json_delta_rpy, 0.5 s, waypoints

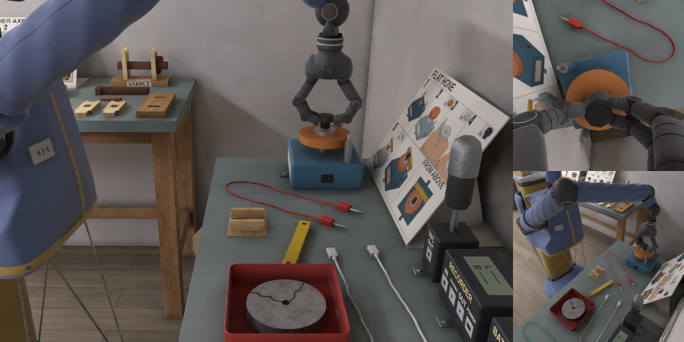R 754 211 144, 0 1 -100, -99 11 0, 30, tips 0 -29 159, 15 22 160, -15 25 161. Base. Camera 774 -1031 538, -14 91 -39, 99 15 0

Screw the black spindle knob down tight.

{"arm": {"position": {"x": 0.9, "y": 2.0, "z": 1.1}, "rotation": {"roll": -0.3, "pitch": 0.2, "yaw": -58.3}, "grip": 0.10, "thumb": {"thumb_x": 0.0, "thumb_y": 14.2, "thumb_z": -7.5}, "index": {"index_x": 0.0, "index_y": -11.7, "index_z": -6.0}, "middle": {"middle_x": 0.0, "middle_y": -16.4, "middle_z": -6.7}}, "base": {"forward": 0.1, "left": 0.0, "turn_left": 0.0}}
